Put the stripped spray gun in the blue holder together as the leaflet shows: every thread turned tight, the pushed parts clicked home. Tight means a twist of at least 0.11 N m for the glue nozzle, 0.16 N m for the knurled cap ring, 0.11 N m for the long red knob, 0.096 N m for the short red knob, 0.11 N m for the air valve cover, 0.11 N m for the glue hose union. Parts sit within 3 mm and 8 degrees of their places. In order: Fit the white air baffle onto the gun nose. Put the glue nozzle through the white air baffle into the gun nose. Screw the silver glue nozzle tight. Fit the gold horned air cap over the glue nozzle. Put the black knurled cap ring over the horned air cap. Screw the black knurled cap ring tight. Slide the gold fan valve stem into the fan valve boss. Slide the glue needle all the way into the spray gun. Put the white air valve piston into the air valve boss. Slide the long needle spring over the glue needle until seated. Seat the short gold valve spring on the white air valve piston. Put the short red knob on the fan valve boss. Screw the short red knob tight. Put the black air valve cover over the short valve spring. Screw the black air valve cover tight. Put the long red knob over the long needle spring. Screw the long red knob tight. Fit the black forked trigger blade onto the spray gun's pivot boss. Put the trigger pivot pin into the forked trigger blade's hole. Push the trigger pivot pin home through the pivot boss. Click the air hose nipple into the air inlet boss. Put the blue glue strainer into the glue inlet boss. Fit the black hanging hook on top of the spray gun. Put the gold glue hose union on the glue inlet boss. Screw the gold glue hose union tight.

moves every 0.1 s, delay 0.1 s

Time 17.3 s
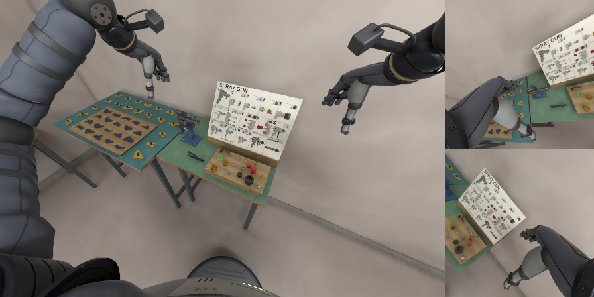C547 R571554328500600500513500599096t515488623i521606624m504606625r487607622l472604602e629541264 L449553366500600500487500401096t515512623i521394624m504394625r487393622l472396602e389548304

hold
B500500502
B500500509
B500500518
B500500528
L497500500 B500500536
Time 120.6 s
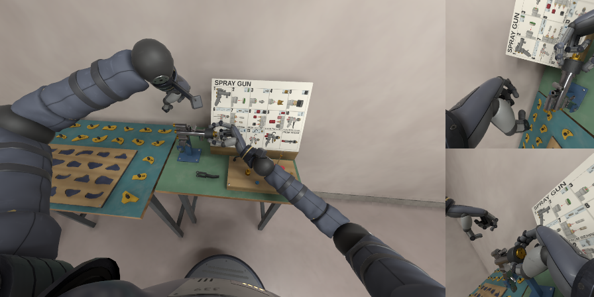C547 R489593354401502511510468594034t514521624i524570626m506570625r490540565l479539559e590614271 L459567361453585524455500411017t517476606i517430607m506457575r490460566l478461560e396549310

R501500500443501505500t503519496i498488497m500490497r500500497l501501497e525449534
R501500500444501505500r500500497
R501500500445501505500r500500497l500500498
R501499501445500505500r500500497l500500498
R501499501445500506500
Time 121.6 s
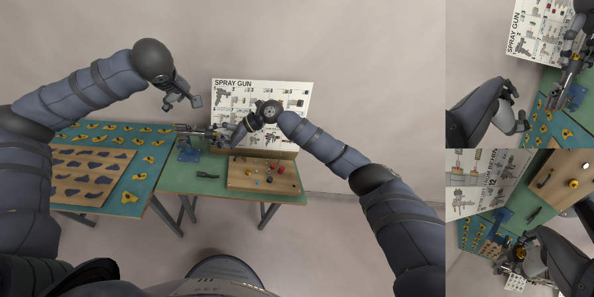C547 R490593353401502512498594465032t515522624i524569625m506569625r491541557l479541552e588581298 L459567361453585524455500411017t517476606i517430607m506457575r490460566l478461560e396549309

hold
R501499501499501501500r500502499
R501499501500501501500
hold
Rt502514497i499491498m500492498
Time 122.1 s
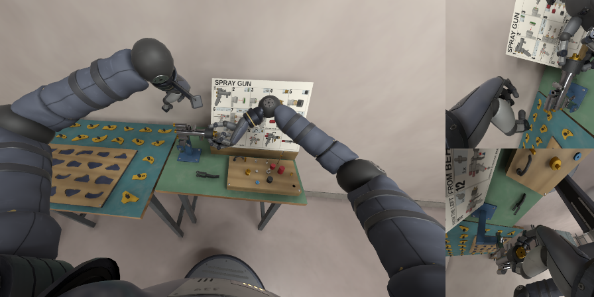C547 R489593353401502511496585447032t515522624i524569626m506570625r490543556l478542551e586581298 L459567361453585524455500411017t517476606i517430607m506457575r490460566l478461560e396549309

Rt501505499i500497499m500497499
R501500501505500500500t500499500i500501500m500501500r500499500
R501500501524500497500t500498500i500502500m500502500
R501501501545500495500t500496500i499503500m500503500
R501500500555499494500t500496500i500504500m500504500
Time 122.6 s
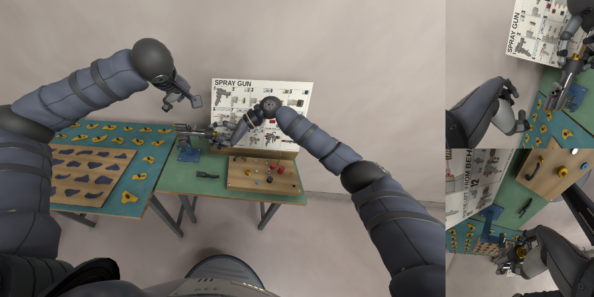C547 R490593353401502512499595470037t515520624i525572626m506572625r490542556l478542551e588581297 L459567361453585524455500411017t517476606i517430607m506457575r490460566l478461560e396549309

R500500499556499494500t500496500i500505500m500504500r500499504l500498504e525504483
R500500499555499494500t500499500i500503500l500499503
R500500499554499494500r500499507l501498506
R499500499554499495500r500499505
R499500499554499495500r500499505l500500503
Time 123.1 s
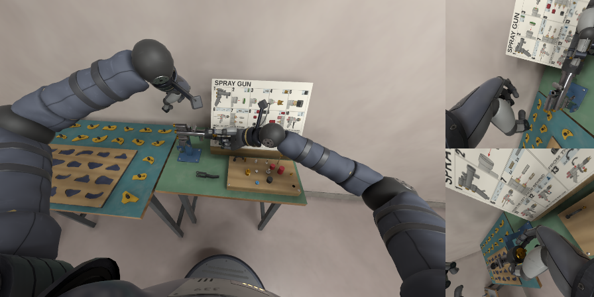C547 R490593353401502511510566574045t515517624i524577626m506577625r490541563l479539557e600589286 L459567361453585524455500411017t517476606i517430607m506457575r490460566l478461560e396549309

R500500499555500495500r500500502l500500502
R500500499556500495500t500502500i500496500m500497500r500500502l500500502
R500501500556500494500t500505500i500494500m500495500
R500502500556500494500i500494500m500495500
R500504500556500495500t500504500i500494500m500495500
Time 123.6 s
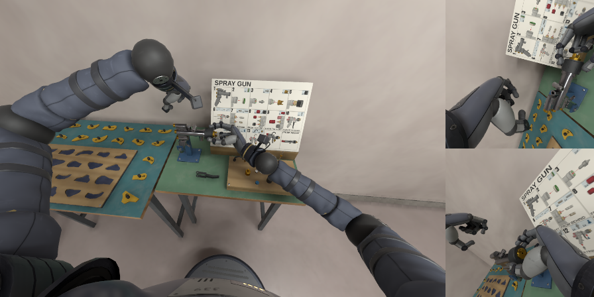C547 R490592353401502511510467594037t516520624i524571626m506573626r490540566l479539559e591613271 L459567361453585524455500411017t517476606i517430607m506457575r490460566l478461560e396549309

R500504500553500495500t499499500i500494500m500499500
R499504500517500499500t499504499i499497499m500498499
R499502500472500504500t500513498i499494498m500495498r500500497l500500498
R500500500448501506500t502520496i498490497m500491497l501500497
R500500500443502506500m500491497r500500497
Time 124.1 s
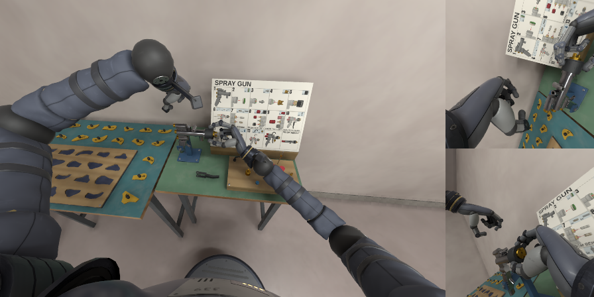C547 R489593353401501511509456589033t515522624i524570625m506571625r490540565l479539558e585617268 L459567361453585524455500411017t517476606i517430607m506457575r490460566l478461560e396549309

R500501501442501506500t503519495i498488497m500489497r500500497l501501497e534452532
R500501501442501506500r500500497
R500501500445501505500r500500497l500500498e518444534
R500501500448500504500r500500497l500500498
R501501501449500504500e498467522
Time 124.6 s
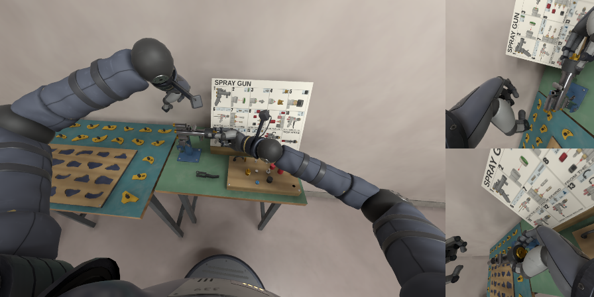C547 R489593353401501512510558581032t516523624i524569625m506570625r490540560l479540554e601593283 L459567361453585524455500411017t517476606i517430607m506457575r490460566l478461560e396549309

R501500500447500505500t502520495m500491497r500501497l500501498
R500500500445500506500
R500500500444501506500
R501500500443501506500t501512498i499494499m500495499
R500500501442500507500t500501500i500499500m500499500r500500501l500500501
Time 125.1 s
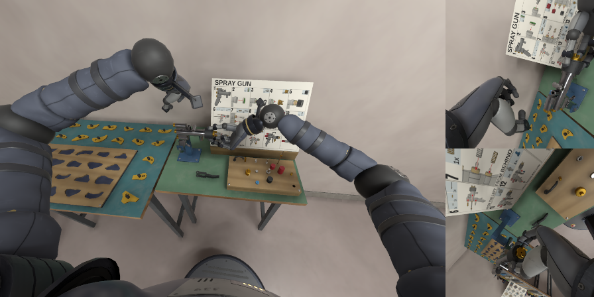C547 R490593353401502513501600492032t516522624i524569625m506569625r491541557l479541552e595581294 L459567361453585524455500411017t517476606i517430607m506457575r490460566l478461560e396549309

R500499501464500505500t500499500i500502500m500501500
R500499500510500499500t501498500i500503500m500503500
R500500500545499495500t501497500i500504500m500503500
R501500499557499494500t500496500i500506500m500505500r500499502l500499501
R501500499558499494500r500498503l500500502
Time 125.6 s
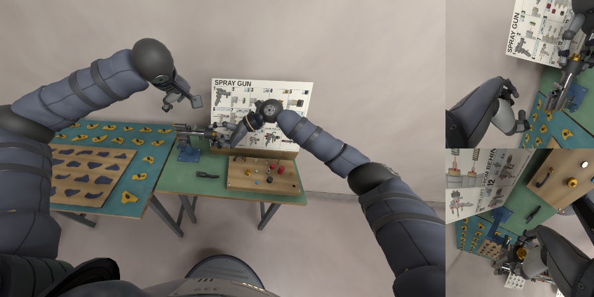C547 R490593353401502512501600493040t516519624i525573626m506573626r491541558l478541553e592581296 L459567361453585524455500411017t517476606i517430607m506457575r490460566l478461560e396549309

R500499500556499494500t499499500r500498503l500500503
R499500499555499494500i499500500r500500502l500500503
R499500499555499494500r500500502l500500503e503537475
R500499499556499495500r500500502
R500499499557499495500r500500502
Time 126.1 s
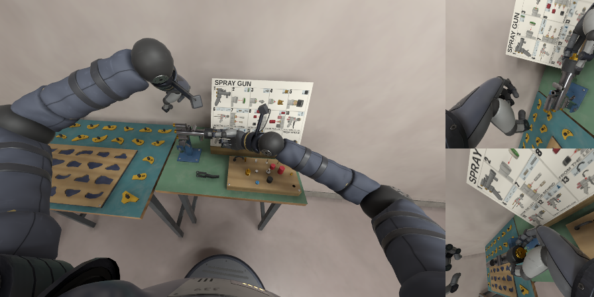C547 R490593353401502511511546588045t515517624i524576626m506577626r491539563l478540557e599596282 L459567361453585524455500411017t517476606i517430607m506457575r490460566l478461560e396549309

R500500499558500495500t500505500i500494500m500494500r499501503l501499502
R500502500558500495500
R500503500558500494500t500505500i500494500m500494500
R500503500558500494500t500504500i500494500m500494500
R500503500543500496500t500499500i500496500m500499499
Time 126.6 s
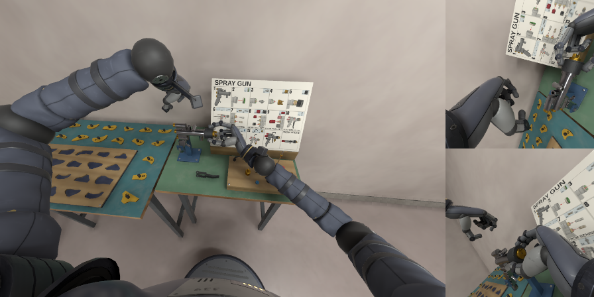C547 R489593353401503511508451587036t515521624i524571626m506572626r490540566l479540559e589614270 L459567361453585524455500411017t517476606i517430607m506457575r490460566l478461560e396549309

R500502499500500501500t500506499i500496499m500496498
R499501499461501505500t500514497i499492498m500493497r500500498l500500498
R500501499445501506500t501521495i498489497m500490497r500500497
R500501500442501506500l501500497
R500501500441501506500t503518496m500489497r500500497e529453531
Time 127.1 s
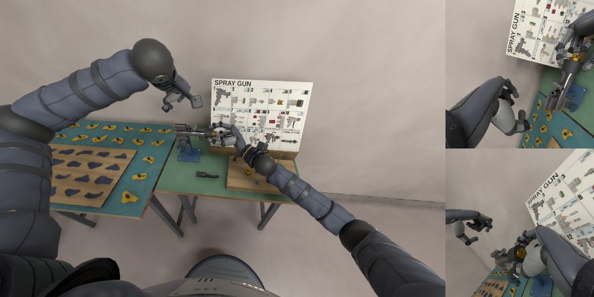C547 R489593353401501511511484598033t514523624i524570626m506571625r490540563l479540558e591613271 L459567361453585524455500411017t517476606i517430607m506457575r490460566l478461560e396549309

R501501500442501506500r500500497l501501498
R500501500444501505500l500500498
R500501500445500505500m499490497r500500497l500500498e504454529
R501500500445500505500
R501500500445500505500t502519495m500491497r500501497l500501498
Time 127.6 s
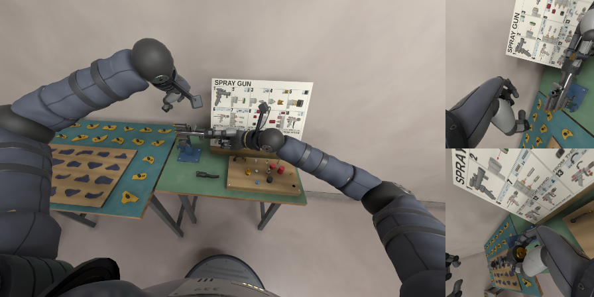C547 R489593353401501512508580560032t516522624i524569626m506570625r490540560l479540554e600589287 L459567361453585524455500411017t517476606i517430607m506457575r490460566l478461560e396549309

R500500501444500506500
R500500501443500506500
R500500500443501506500r500501499l500501498
R500500501447501506500
R501499501467500504500
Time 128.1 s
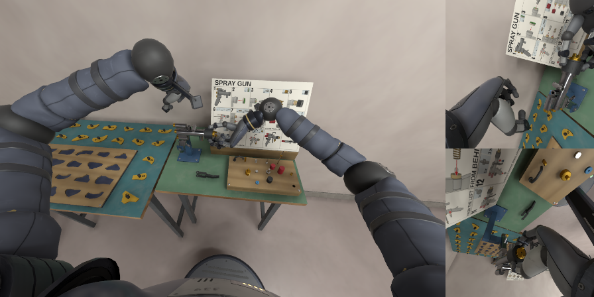C547 R489593353401502512497591459032t515522624i524569626m506570625r490541557l478541552e590581297 L459567361453585524455500411017t517476606i517430607m506457575r490460566l478461560e396549309

R501499500488500502500r500501499
hold
hold
R501500501501500500500t502514497i499492498m500493498r500501500
Rt500505499i500497499m500498499
R501500500t500499500i500501500m500501500r500499500
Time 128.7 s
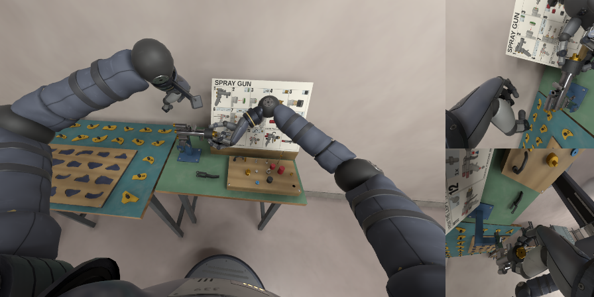C547 R489593353401502511495581442033t515522624i524570626m506571626r490542556l478542551e585581299 L459567361453585524455500411017t517476606i517430607m506457575r490460566l478461560e396549309

Rt500498500i500502500m500502500r500499500
Rt500497500i499503500m500503500
Rt500496500i500504500m500504500
Rt500496500i500505500m500504500r500499502l500498504
Rt500498500r500499506l500499503
Rr500499505l501498506
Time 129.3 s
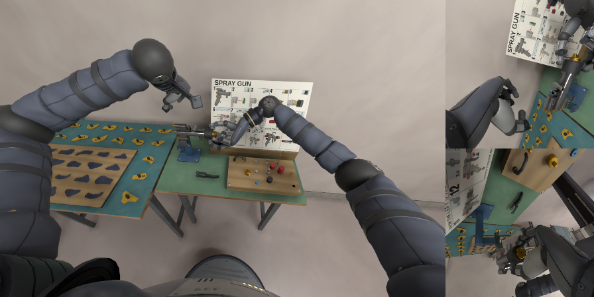C547 R490593353401502512495581442044t515517624i524576626m506576626r491541557l478540553e585581299 L459567361453585524455500411017t517476606i517430607m506457575r490460566l478461560e396549309

Rl501500503
R500500500504500500500r500500502l500500503
R500500500524500497500r500500502l500500502
R500500500546499495500
R500499499556499494500r500500502e529500485
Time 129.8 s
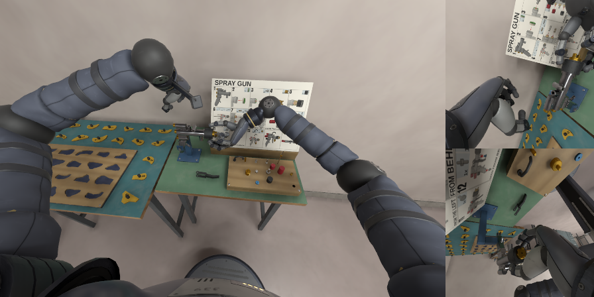C547 R490593353401502512496589455045t515517624i524577626m506577626r491540563l478540558e588582297 L459567361453585524455500411017t517476606i517430607m506457575r490460566l478461560e396549309

R501499498557499493500r500500502l500500501
R501499499556499493500
R500500499555499494500r499500502
R499500499554499495500l501499501e506532477
R499500499553499495500
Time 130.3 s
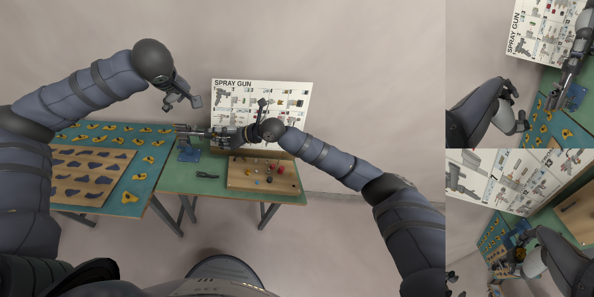C547 R490593353401502512509583556045t515517624i524577626m506577626r490540565l478540559e600585289 L459567361453585524455500411017t517476606i517430607m506457575r490460566l478461560e396549309

R501500500554500495500
R501500500556500495500t500502500i500497499m500497499
R500502500557500494500t500505500i500494499m500494499
R500502500557500494500i500494500
R500503501557500494500t500504500m500495500
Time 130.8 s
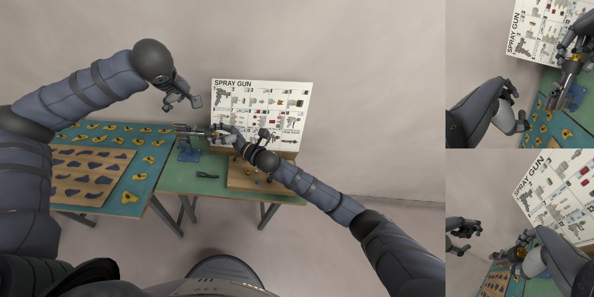C547 R489593353401502511510481598039t515519624i524573625m506573625r490540567l479539560e591612271 L459567361453585524455500411017t517476606i517430607m506457575r490460566l478461560e396549309

R500503500556500495500t500504500i500496500m500501500
R500503500523500499500t500505499i499498499m500498499r500500499l500500499
R500501500476501503500t501514497i499493498m500494498r500500497l500500498
R500499500450501506500t501519495i498489497m500489497l501500497
R501499500443501507500t501515496i499491498m500492498r500500497
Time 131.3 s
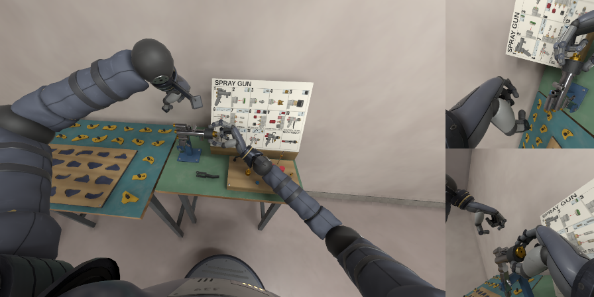C547 R490593353401502511508445583034t515523624i524571625m506572625r490540565l479539559e585617268 L459567361453585524455500411017t517476606i517430607m506457575r490460566l478461560e396549309

R501500501442501506500t503517496i498490498m500491498r500500497l501501497
R501500501442501506500t504520495i498489498m499490497r500500497
R501501500443501505500t504522495r500500497l500500498e517449533
R501501501444501505500t504522494r500500497l500500498
R501501501445501505500t503521494l500500498
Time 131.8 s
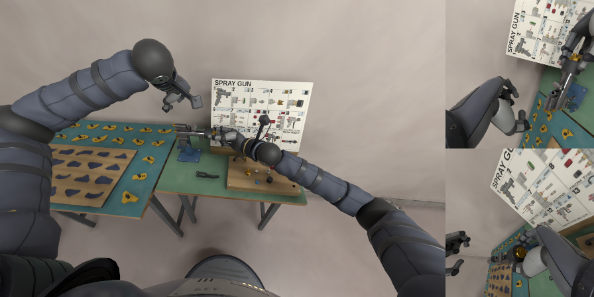C547 R489593353401501512511548587032t515523624i524571625m506570625r490540561l479540555e600596282 L459567361453585524455500411017t517476606i517430607m506457575r490460566l478461560e396549309

R501501502445500505500r500501497l500501498
R501501502444500505500
R501501502443500506500e480486519
R501501502443501506500t501522494r500501499l500501499
R501501502443501506500
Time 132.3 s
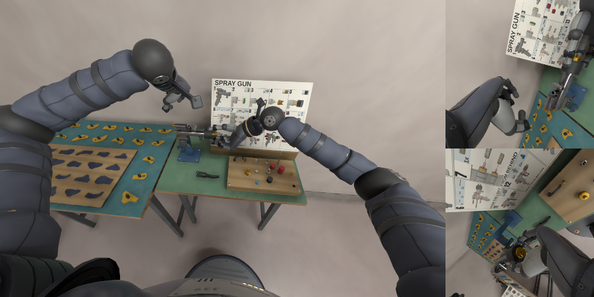C547 R489593353401502512502600500032t516522624i524570625m506569625r490540557l478540552e595582294 L459567361453585524455500411017t517476606i517430607m506457575r490460566l478461560e396549309

R501500501455500505500
R501500501478500503500t502523494i499490497r500501499l500501499
hold
Rt502519496i499491498m501493498r500501499
Rt502516496i499493498m501494498r499502499
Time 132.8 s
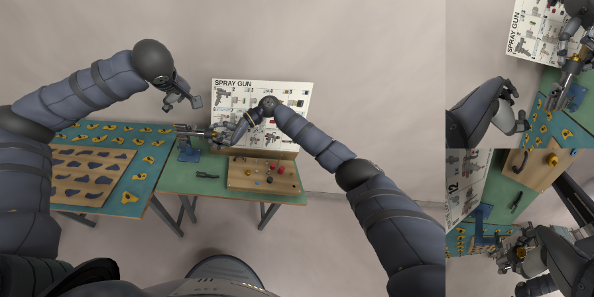C547 R490593353401502511495581442032t514523624i524570625m505570625r490542556l478542551e585581299 L459567361453585524455500411017t517476606i517430607m506457575r490460566l478461560e396549309

Rt501508498i499496499m500497499r500501500
Rt500501500i500499500m499500500r500499500
Rt500499500i500501500m499501500
Rt500498500i500503500m500502500
Rt500497500i500504500m500503500
Rt500496500i500504500m500504500r500499502l500499502
Rt501497500i500503500r500499504
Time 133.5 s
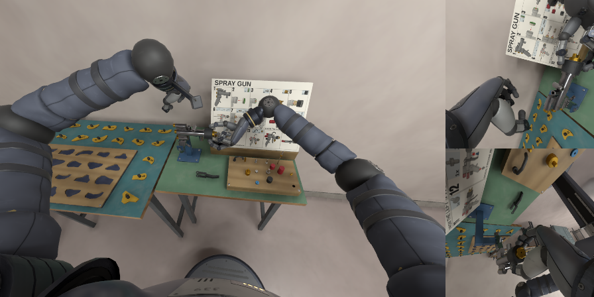C547 R490593353401502512495581442040t514519624i524574625m506573625r490542556l478542551e585581299 L459567361453585524455500411017t517476606i517430607m506457575r490460566l478461560e396549309

Rm501502500r500499507l501498506
Rm501501500l501499503
Rl501498504
R499500500513500499500r500500502l501499503
R500500500537500496500r500500502
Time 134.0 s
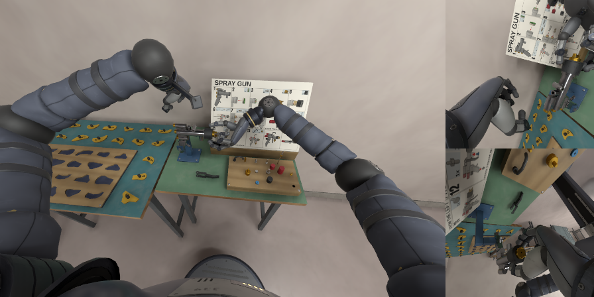C547 R490593353401502512495583444044t515517624i524576625m506576625r490540563l479539557e585581299 L459567361453585524455500411017t517476606i517430607m506457575r490460566l478461560e396549309

R501500499553499494500r500500502l500500502
R501499498558499493500r500500502e529501484
R500499499557499493500t500505500i500495500m500495500l500500501
R500499499555499494500
R500500499554499495500t500505500i500495500m500495500
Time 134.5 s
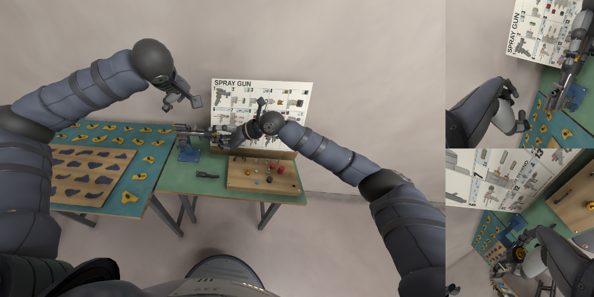C547 R489593354401502512507592538040t515519624i524574625m506574625r490540566l479539559e597582292 L459567361453585524455500411017t517476606i517430607m506457575r490460566l478461560e396549309

R500500499553499495500t500499500i500495500m500495500e502538475
R500500499542499495500i500495500m500495500
R500500500503501500500t500506499i499497499m500498499r500500499
R500499501464502505500t501516497i498493498m500495498r500500497l500500498
R500499500446502506500t502524494i498489497m499491496l501500497
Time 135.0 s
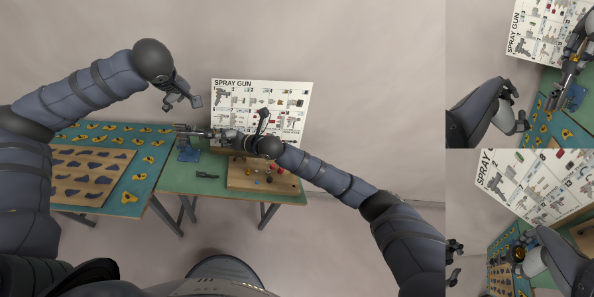C547 R489593353401501512509570571034t514521624i524570625m506570625r490540565l479539559e599591285 L459567361453585524455500411017t517476606i517430607m506457575r490460566l478461560e396549309

R500500500442501506500t503524494m499489496r500500497
R500500501441500506500t503524494i499487497m500488496r500500497l501501497
R501500501441500506500r500500497e477487520
R500500501441501506500i498488497r500500497l500500498e476487519
R500500501445501506500r500500497l500500498
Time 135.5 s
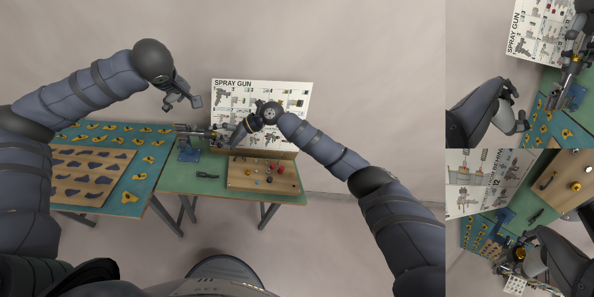C547 R489593353401502512498595470032t513522624i524569625m507569625r490540560l479540555e590582296 L459567361453585524455500411017t517476606i517430607m506457575r490460566l478461560e396549309

R501500501465500504500
R500500501487500502500t505524494m499488496r500501498l500501498
hold
hold
Rt502512497i499494498m500494498
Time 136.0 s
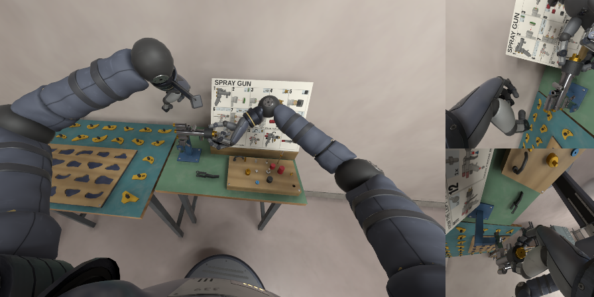C547 R489593353401502512495581442032t514522624i524569625m506569625r491541558l479540552e585581299 L459567361453585524455500411017t517476606i517430607m506457575r490460566l478461560e396549309

Rt499500500i500499500m501500500r500499501l500500501
Rt499498500i500501500m501501500
Rt499497500i500502500m500503500
Rt500497500i500503500m500503500
Rt500496500i500506500m500505500r500500502l500499501
Rt501498500i500505500l500500502
Ri500503500r499501504l500500502
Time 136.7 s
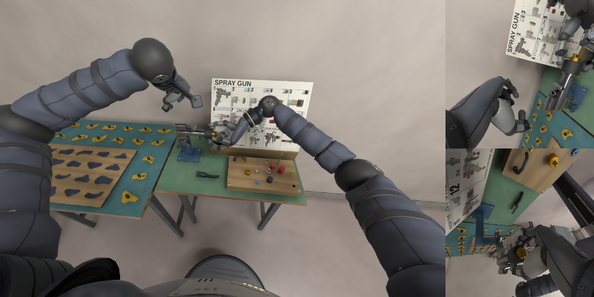C547 R489593353401502512495581442043t513517624i524575626m506575625r491540560l478540554e585581299 L459567361453585524455500411017t517476606i517430607m506457575r490460566l478461560e396549309

Rt501500500r499500504l500500502
Rr500500504
R500500499513500498500r500500502l500500502
R500500500537499496500r500500502
R501500499553499494500l500500502e528499486
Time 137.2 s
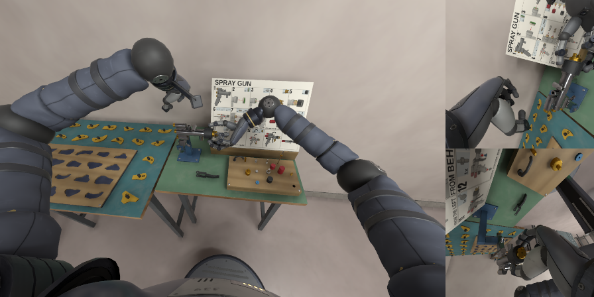C547 R489593353401502512496589455045t514517624i524577625m506577625r490540565l478540557e586581298 L459567361453585524455500411017t517476606i517430607m506457575r490460566l478461560e396549309

R501500498558499493500
R501499499558499494500t501505500i500495500m500495500l501499502
R500500499556499494500
R500500499555499494500i500495500m500495500
R500500499554499494500t500499500i500495500m500495500e502538475
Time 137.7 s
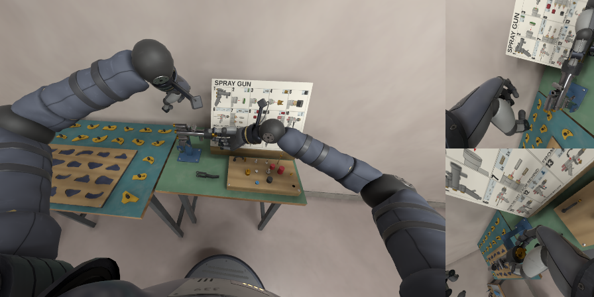C547 R489594353401502511508582557038t515520624i524572625m506572625r490540566l479539559e599585289 L459567361453585524455500411017t517476606i517430607m506457575r490460566l478461560e396549309

R500500499540500496500i500495500m500495500
R500500500497501501500t500506499i499497499m500498499
R500499501459501505500t501516497i499493498m500495498r500501498l500500498
R500500500444501506500t502524494i498489497m500490496r500500497
R500501500441501506500t503524494l501500497
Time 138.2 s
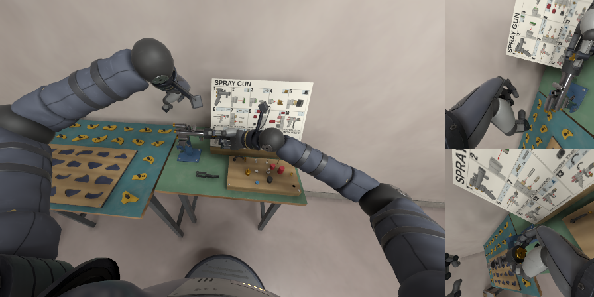C547 R490593353401501512507586551033t515522624i524569625m506570625r490540564l479539558e599587288 L459567361453585524455500411017t517476606i517430607m506457575r490460566l478461560e396549309

R500501500441501506500t503524494i498488497m499488496r500500497
R500501500441501506500r500500497l501501498e477487520
R500501501441501506500r500500497l501500498e475487519
R500500501448500506500r500500497l500500498
R500500501470500504500
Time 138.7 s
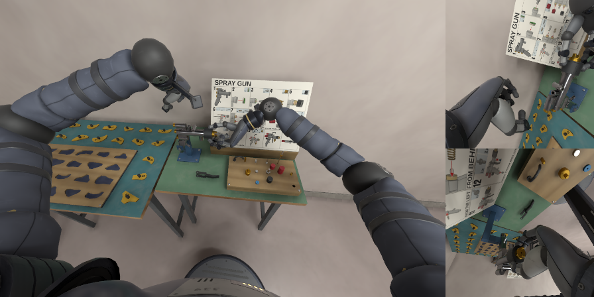C547 R489593353401502512497590456032t515522624i524569625m505569625r490540561l479539555e589582297 L459567361453585524455500411017t517476606i517430607m506457575r490460566l478461560e396549309

Rr500501497l500500498
R500500500499500500500
Rt503523494l500501498
Rt501514497i499493498m500493498l500501499
Rt500503500i500498500m500498500r500500501l500500501
Rt500499500i500501500m500501500
